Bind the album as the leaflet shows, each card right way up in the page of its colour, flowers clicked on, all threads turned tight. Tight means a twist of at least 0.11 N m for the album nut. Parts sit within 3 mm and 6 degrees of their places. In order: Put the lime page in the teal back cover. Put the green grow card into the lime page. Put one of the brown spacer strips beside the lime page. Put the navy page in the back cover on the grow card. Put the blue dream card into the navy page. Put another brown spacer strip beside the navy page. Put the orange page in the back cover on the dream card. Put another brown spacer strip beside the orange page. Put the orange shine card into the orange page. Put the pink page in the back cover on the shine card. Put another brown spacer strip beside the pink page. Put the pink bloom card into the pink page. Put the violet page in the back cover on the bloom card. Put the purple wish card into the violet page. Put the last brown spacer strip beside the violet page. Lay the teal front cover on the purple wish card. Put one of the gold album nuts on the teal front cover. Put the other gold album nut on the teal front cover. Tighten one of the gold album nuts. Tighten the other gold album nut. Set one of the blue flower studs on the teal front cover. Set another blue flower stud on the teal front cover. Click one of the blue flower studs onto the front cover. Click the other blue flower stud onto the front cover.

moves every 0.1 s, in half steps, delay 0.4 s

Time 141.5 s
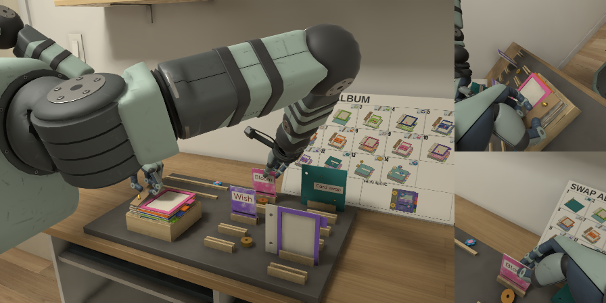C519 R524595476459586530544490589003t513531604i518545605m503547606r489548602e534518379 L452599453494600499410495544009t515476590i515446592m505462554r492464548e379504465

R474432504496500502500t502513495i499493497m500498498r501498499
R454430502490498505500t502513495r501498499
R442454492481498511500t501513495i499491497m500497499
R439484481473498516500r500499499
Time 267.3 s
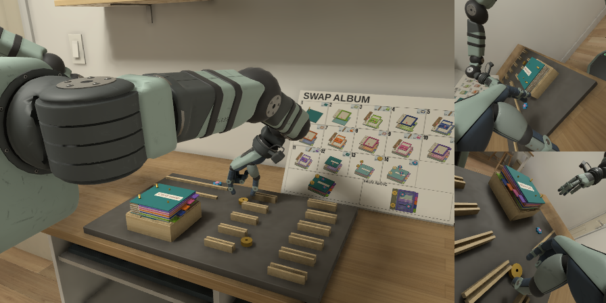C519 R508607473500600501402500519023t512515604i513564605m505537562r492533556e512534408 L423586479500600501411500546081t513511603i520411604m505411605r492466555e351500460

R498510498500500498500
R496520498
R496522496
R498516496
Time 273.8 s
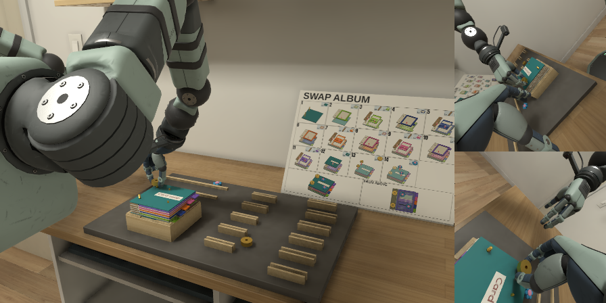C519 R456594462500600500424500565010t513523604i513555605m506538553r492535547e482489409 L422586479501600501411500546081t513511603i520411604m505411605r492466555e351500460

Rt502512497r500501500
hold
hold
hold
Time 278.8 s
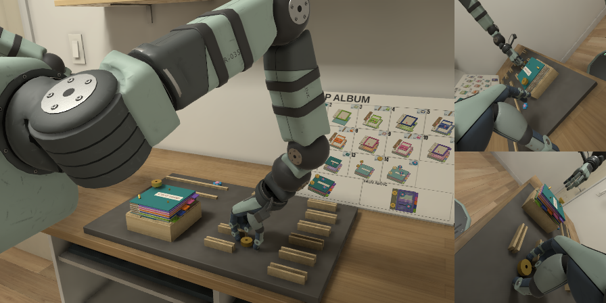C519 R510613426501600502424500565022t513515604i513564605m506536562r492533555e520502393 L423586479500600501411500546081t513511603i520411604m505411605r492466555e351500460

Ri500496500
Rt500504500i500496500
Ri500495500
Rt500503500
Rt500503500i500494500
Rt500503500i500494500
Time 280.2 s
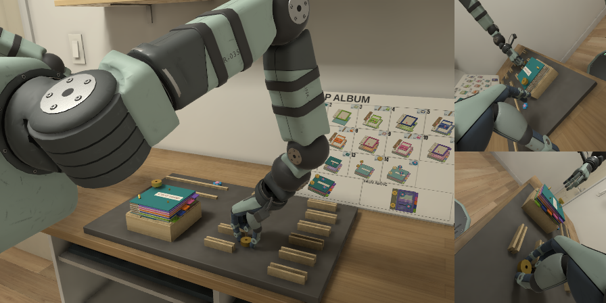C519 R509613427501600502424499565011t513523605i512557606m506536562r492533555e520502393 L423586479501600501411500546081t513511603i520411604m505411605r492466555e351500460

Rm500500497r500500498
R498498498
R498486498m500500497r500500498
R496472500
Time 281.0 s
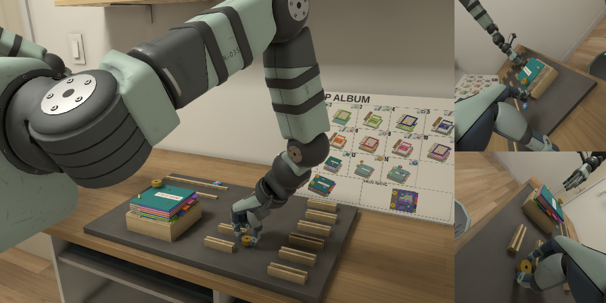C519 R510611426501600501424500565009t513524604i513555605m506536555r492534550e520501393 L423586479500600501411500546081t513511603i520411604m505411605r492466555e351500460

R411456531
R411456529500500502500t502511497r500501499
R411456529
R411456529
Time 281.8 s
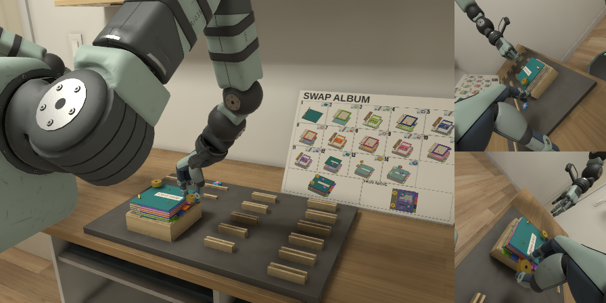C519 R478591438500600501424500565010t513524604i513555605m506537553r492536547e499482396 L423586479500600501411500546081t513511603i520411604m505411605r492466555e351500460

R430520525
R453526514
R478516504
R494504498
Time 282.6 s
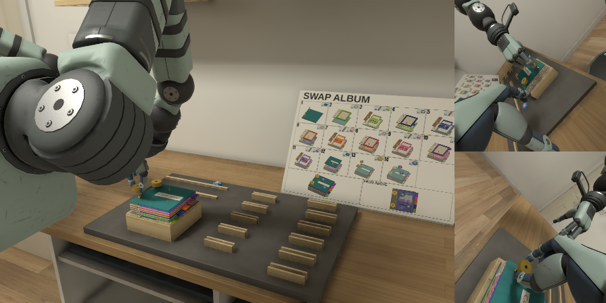C519 R449591448500600501424499565010t513524604i513555605m506537553r492536547e477482404 L422586479501600500411500546081t513511603i520411604m505411605r492466555e351500460

hold
R502500498
hold
R502498498
hold
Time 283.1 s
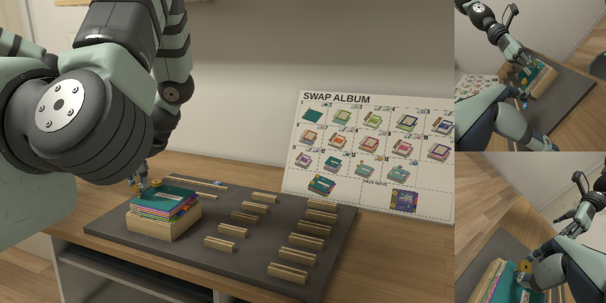C519 R449591448500600501424499565010t513524604i513555605m506537553r492536547e477482404 L422586479501600500411500546081t513511603i520411604m505411605r492466555e351500460

hold
R500502498
R500506498
R502508496e516510505
R502510496e524512506
R500510496e517512507
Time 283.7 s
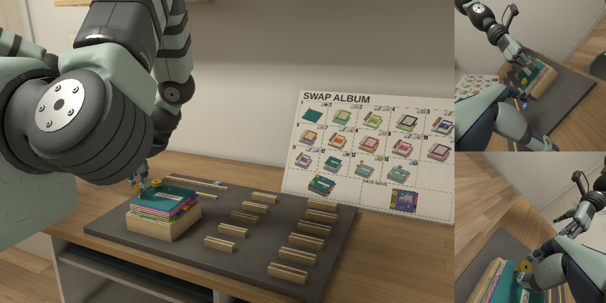C519 R449591448500600501424499565010t513524604i513555605m506537553r492536547e477482404 L422586479501600500411500546081t513511603i520411604m505411605r492466555e351500460

R500508498e508510507
R500508498e504510506
R500510496
R500506496
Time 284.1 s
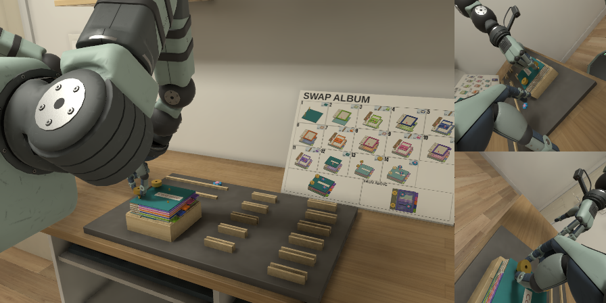C519 R449593448500600501424499565010t513524604i513555605m506537553r492536547e480483405 L422586479501600500411500546081t513511603i520411604m505411605r492466555e351500460

R500498498
hold
hold
Rt500511497i501490497
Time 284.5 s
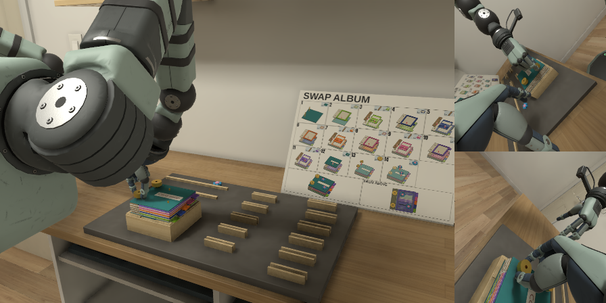C519 R449595448500600501424499565010t513524604i513555605m506537553r492536547e481485406 L422586479501600501411500546081t513511603i520411604m505411605r492466555e351500460

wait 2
Rt500509498i501492498 Lt500498501i500502501m500502500
Rt500503499i500497499 Lt500495501i500505501m500505500
Rt500499500i500501500 Lt500492501i500508501m500508500
R502500496 Lt500490501i500509500m500510500
Ri500501500 Lt500490501i500510500m500511500
Rt500499500i500501500 Lt500493500i500510500m500511500
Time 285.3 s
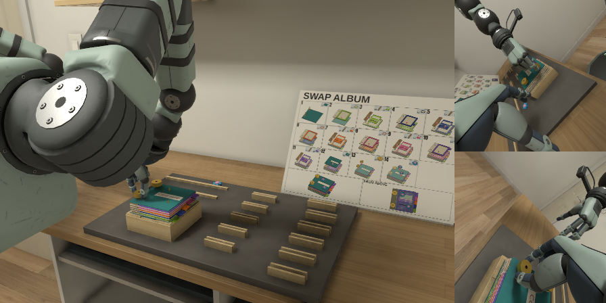C519 R449595448500600501424499565010t513523604i513555605m506537553r492536547e481485406 L422586479501600501411500546081t513510603i520411604m505411605r492466555e351500460

Rt500497500i500503500 Lt500496499i500511500m500511500
R500498498t500493500i500507500m500499503r500499502 Lt500497498i500504500m500505500
Rm500500505r500499504 Lt500494499i500504500m500504500
Rm500500505r500499504 Lt500500499i500501500
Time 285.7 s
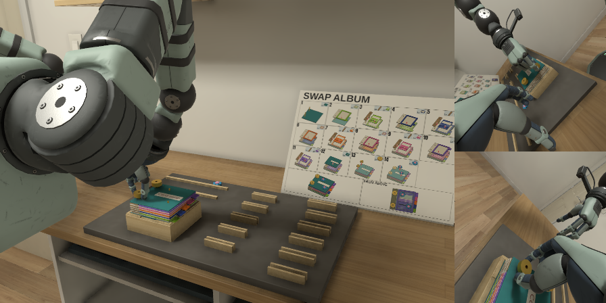C519 R449595448500600501424499565013t513522604i512557605m506537553r492536547e481485406 L422586479501600500411500546065t513500606i520423605m505422605r492466555e351500460

Rm499500505r500499505 Lt500496500i500505499m500505499r500500499
Rm499500505r500499505 Lt500498500i500501500m500501500r500500501
Lm500501500
Rm500500502 Lt500493500i500502500m500502500r500500499
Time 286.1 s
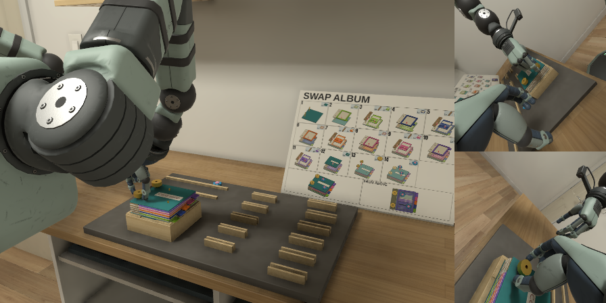C519 R449595448500600501424499565020t513517604i512563605m506537556r492535549e481485406 L422586479501600501411500546049t513493604i520431605m505431605r492466555e351500460

R502496496 Lt500497500i500499500m500499500r500500499
R506480496502500502500 Li500499500r500501500
R512466497506500506500 Lt500501500i500499500r500500501
R527474494511500515500
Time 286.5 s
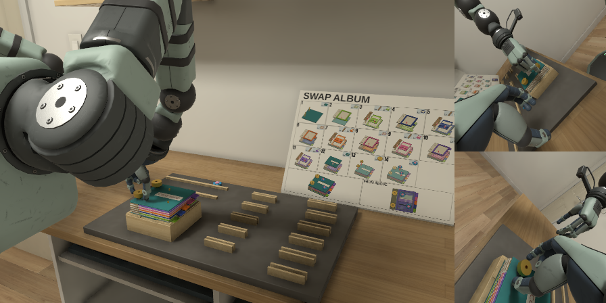C519 R449595448500600501424499565023t513515604i512564605m505537562r492534554e481485406 L422586479501600501411500546044t513491604i520434605m505434605r492466556e351500460

R541490491516500521500 L504498494
R551500492520500524500 L517500481500494500500
R551504492520500524500 L531502464500486500500
R549504490520500524500 L538502451500482500500
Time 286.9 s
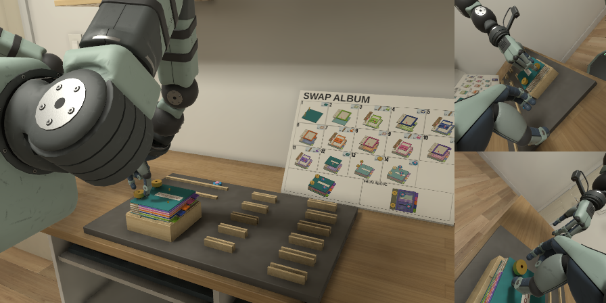C519 R450591448498600503424497565023t513515604i512564605m505537562r492534555e483483403 L422586479501600500411500546041t513488604i520433605m505434605r492467555e351500460

R547502492520500524500 L543500443500480500500
R547500492520500524500 L549500440500478500500
R547502492520500524500 L551502440500478500500
R539502495517500519500 L551504440500478500500
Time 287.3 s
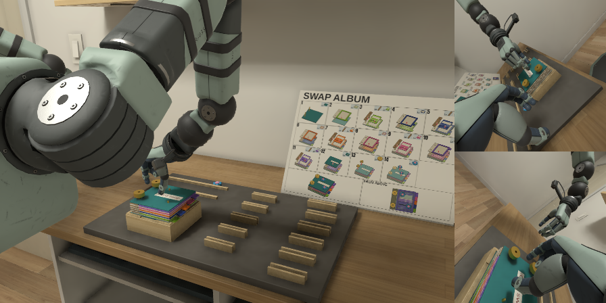C519 R460590447481597517427475563023t513515604i512564605m505537562r492534555e502490400 L426586475500600500409500541042t513488604i520434605m505433605r492466556e351500460

R528502496513500513500 L549504442500478500500
R514500495508500507500 L545504443500480498500
L538506447500482498500e548504508
L529512460500482500500
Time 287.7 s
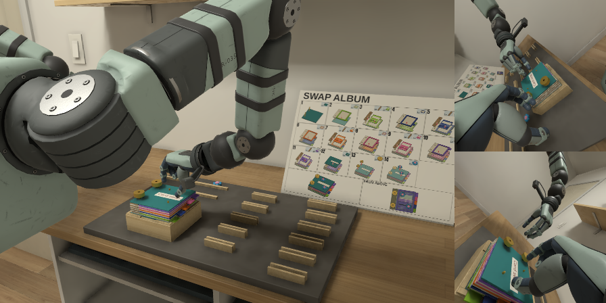C519 R470590446464588531433453557023t513515604i512564605m505537562r492534555e519502394 L436587463500600501403500526042t513488604i520434605m505433605r492466556e356499461

L520516473500486500500
R498500500 L511510487
L500502494500498500500
hold
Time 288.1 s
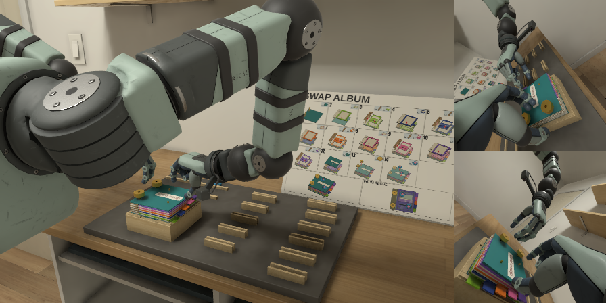C519 R474591446459584536436445554023t513515604i512564605m505537562r492534555e524507391 L446588451500600501401500510042t513488604i520434605m505433605r492466556e366498462

hold
hold
hold
R498498498
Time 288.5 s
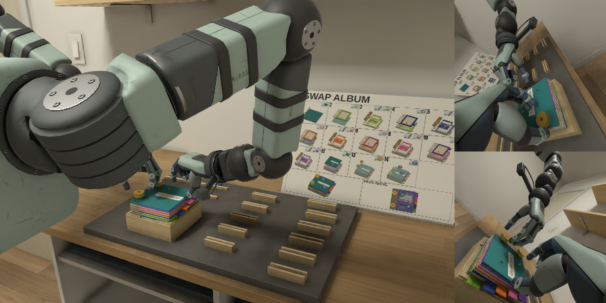C519 R474591446459584536436445554023t513515604i512564605m505537562r492534555e524507391 L449591447500600501400500504042t513488604i520434605m505433605r492466556e371498463

R496498498
hold
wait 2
R498502500t499503500i500496500
R498506500t499505500i500495500
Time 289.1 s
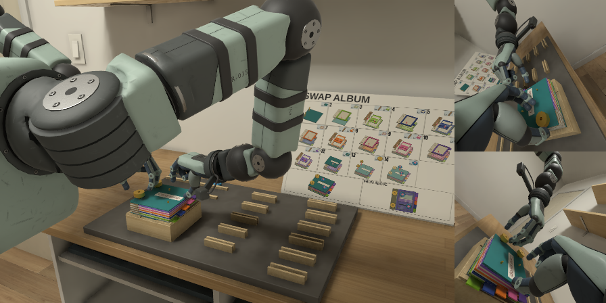C519 R473591446459584536436445554023t513515604i512564605m505537562r492534555e524507391 L449591447500600501400500504042t513488604i520434605m505433605r492466556e371498463

R498506498i500494500
R500506498t500504500i500494500
R500506498500502500500t500504500i500494500
R498506498t500504500i500494500
R498506498t500504500i500494500
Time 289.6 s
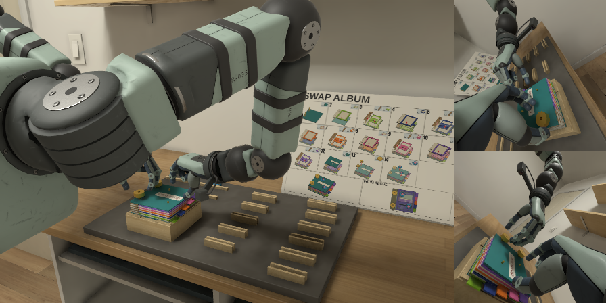C519 R473591446459584536436445554019t513517604i512562605m505536562r492534555e524508392 L449591447500600501400500504042t513488604i520434605m505433605r492466556e371498463

R498506500t500504500i501494500
R498506500t500504500i501494500
R500506500t500504500i501494500
R500506498t500501500i500494500
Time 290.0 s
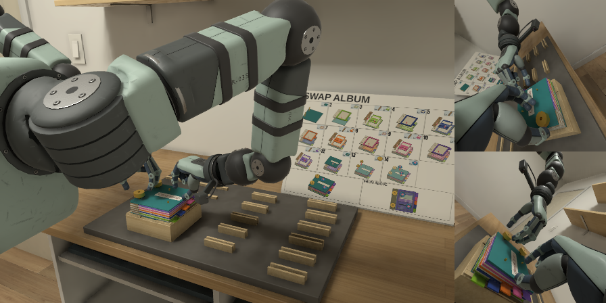C519 R473593446459584536436445554011t512522604i513555606m505537562r492534555e524509392 L449591447500600501400500504042t513488604i520434605m505433605r492466556e371498463

R498510498i501494499
R496514500t500503499i501495498
R496516500t500505499i501494497m500500498r500501498
R496518498i500497498m500500497r500500497
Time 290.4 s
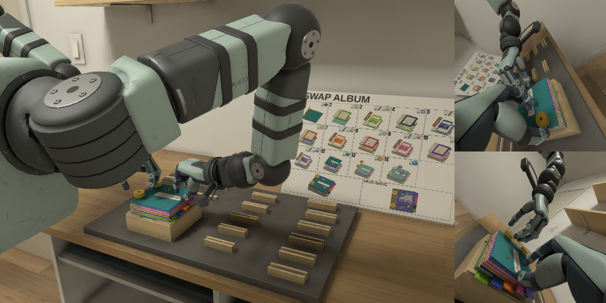C519 R473594446459584537436445554003t513526604i514548606m505537562r492534555e524511393 L449591447500600501400500504042t513488604i520434605m505433605r492466556e371498463

R496520500 L498500502
Rm500500497r500500498
Rr500501498
R492514503t501498501m500500498
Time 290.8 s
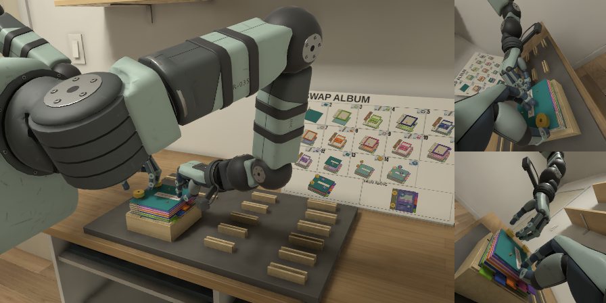C519 R474596446459584537437445554000t513532603i514541604m505537562r492534555e524512393 L449591447500600501400500504042t513488604i520434605m505433605r492466556e371498463

Rt501497501
Ri501496499m500500499
hold
hold
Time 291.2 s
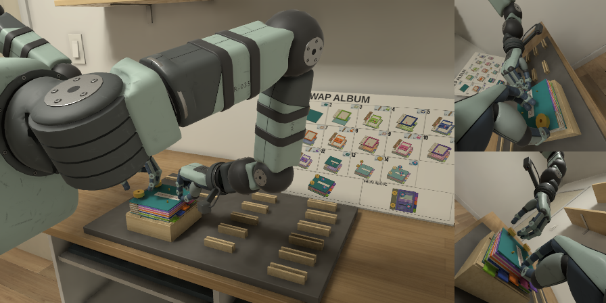C519 R474596445459583537437445554000t512535602i514544605m505537558r492535551e525513393 L449591447500600501400500504042t513488604i520434605m505433605r492466556e371498463

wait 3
Rt500498502i500496498
L496506502
L494522504
Rt501498501 L491528509
L484516523
L484504523
hold
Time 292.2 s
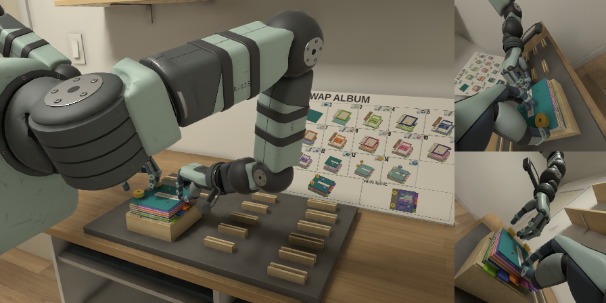C519 R474596445459583537437445554000t512535601i514543605m505537557r492535551e525513393 L449592447500600501400500503042t513488604i520434605m505433605r492466556e371499463

hold
R498500502500500500500
L498500502
R496502500
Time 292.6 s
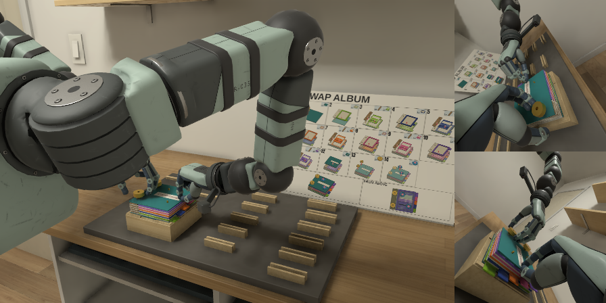C519 R474597445459583537437445554000t513535601i514543604m505537557r492535551e525513393 L447595450500600501400500504042t513488604i520434605m505433605r492466556e369502464

hold
hold
Rt501501500i501496498r500500499
Ri501495498m500500499
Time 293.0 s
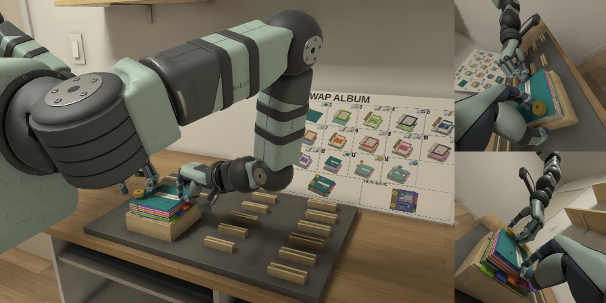C519 R474596446459583537437445554000t513533602i514542604m505537557r492535551e525513393 L447595451500600501400500503042t513488604i520434605m505433605r492466556e369502464

Rt501503500i501494498m500500498r500501499
Rt501502500i501496498r500501499
Rt500499500i500498499
Rt501500500i500497499
Rt501501500i501495499
Ri501495498m500501500
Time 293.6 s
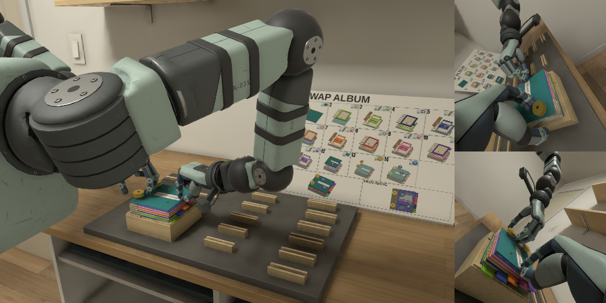C519 R474596445459583537437445554000t513533602i514542604m505537555r492535549e525513393 L447595451500600501400500504042t513488604i520434605m505433605r492466556e369502464

Rt501500500i501497498
R498502500t500497502i499507501m500500505r500499505
R496496500
R494490500m500500503r500499505
R490490501t500497502m500500502r500499503
R486492503m500500502
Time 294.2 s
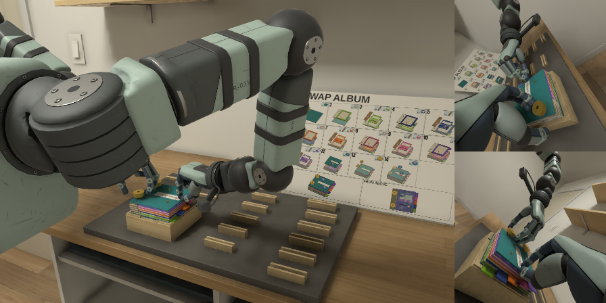C519 R474596445459583537437445554000t513533602i515542604m505538555r492536549e525513392 L447595451500600501400500504042t513488604i520434605m505433605r492466556e369502464

R488496503
R492502501t501503500m500500502
R494508502t502505499
R494512502t502506499
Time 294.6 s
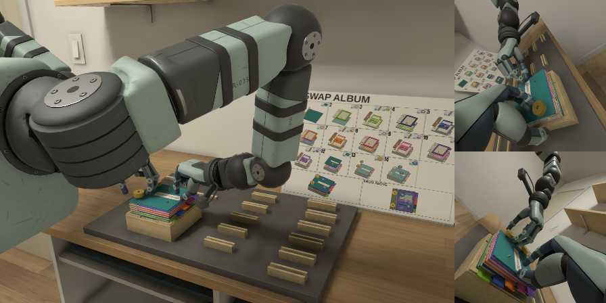C519 R473594446459584537437445554002t512528605i514549605m505537560r492534555e524511392 L447595451500600501400500504042t513488604i520434605m505433605r492466556e369502464

R494516502t503507499i500499500
R494520502
R492518503t503505499
hold
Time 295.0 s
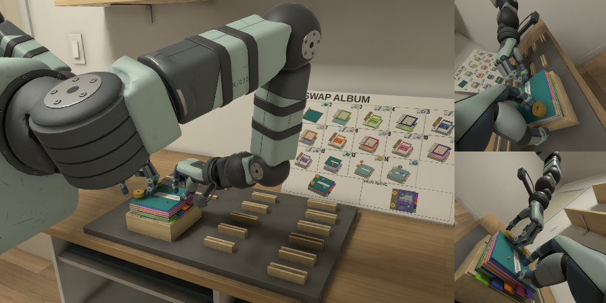C519 R473594446459584537437445554003t511527605i514549605m505537562r492534555e524511393 L447595450500600501400500504042t513488604i520434605m505433605r492466556e369502464

hold
Rt503501500
Rt503500500
L496500502
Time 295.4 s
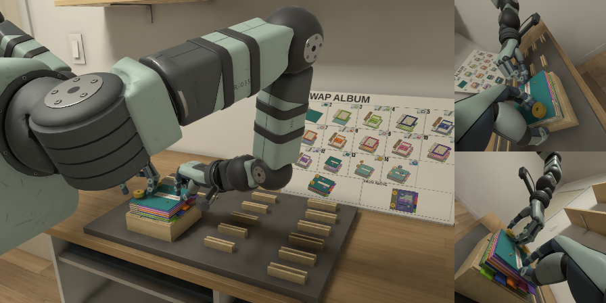C519 R474595445459583537437445554000t512533604i514548605m505537562r492534555e524512393 L447595450500600501400500504042t513488604i520434605m505433605r492466556e369502464

Rt503500500 L494500496
R488514505t503500501 L486498469
R490512503t503500501 L486498445
Rt502499501 L517500457
L549500492
L541500541
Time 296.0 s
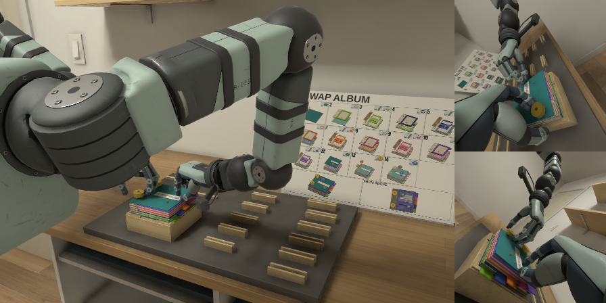C519 R474595445459584537437445554000t512532604i514548605m505537562r492534555e524512393 L447595449500600501400500503042t513488604i520434605m505433605r492466556e369502464

Rt503498500 L508500575
L465500561
L440498521t495494500
Rt502497501 L453500462e466500499
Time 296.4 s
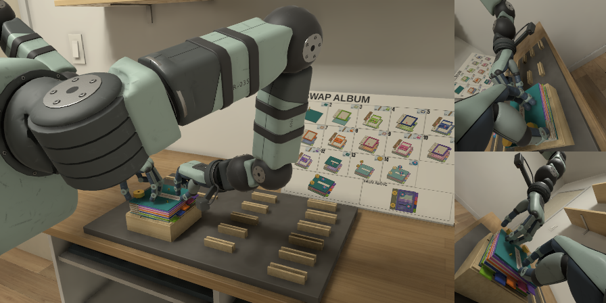C519 R474595445459583537437445554000t512533604i514548605m505537562r492534555e524512393 L453595443500600501400500504042t513488604i520434605m505433605r492466556e376500463

Rt502497502 L486500427
L527502442
L554500482
L541500539
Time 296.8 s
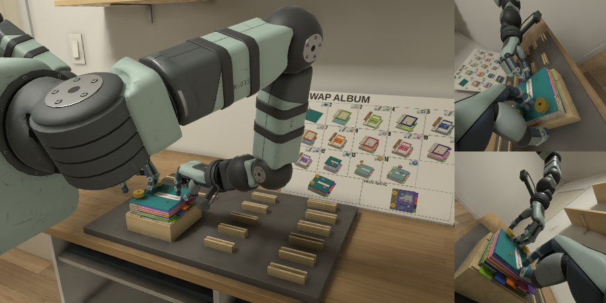C519 R474595446459584537437445554000t513532604i514548605m505537562r492534555e524512393 L445595451500600501400500503043t513488604i520433605m505433605r492466556e369501464

L506500575
Rt502495502 L463500561t497499500
L442498524t495495500
L455500462t499498500
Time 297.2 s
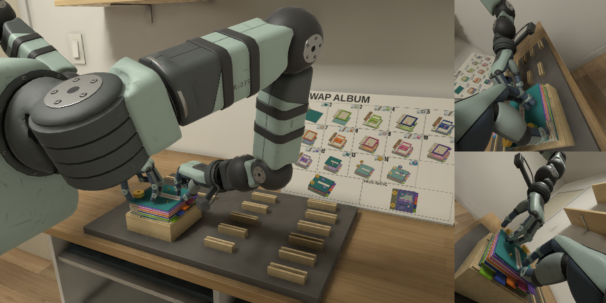C519 R474595445459583537437445554000t513533604i514548605m505537562r492534555e524512393 L453595443500600501400500504042t512488604i520433605m505433605r492466556e377500463

Rt502496501 L486500427e512496499
L527502442e550498500
L553502484e564500499
Rt503495501 L541500539e528506502
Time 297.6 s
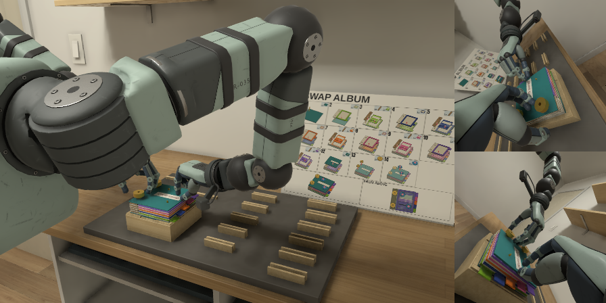C519 R474595446459583537437445554000t513532605i514548605m505537562r492534555e524512393 L445595452500600501400500503043t513488605i520433605m505433605r492466556e369501464

L508500575
Rt502494501 L465500561
Rt502494501 L442498522
L453500462
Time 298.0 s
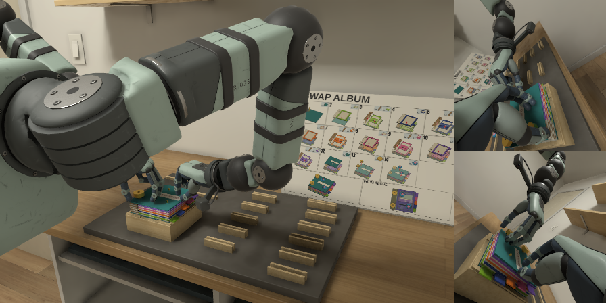C519 R474595445459583537437445554000t513532604i514548605m505537562r492534555e524512393 L453595443500600501400500504042t513488605i520433605m505433605r492466556e377501463

L486498427
L527500440
L554502482
L541502539
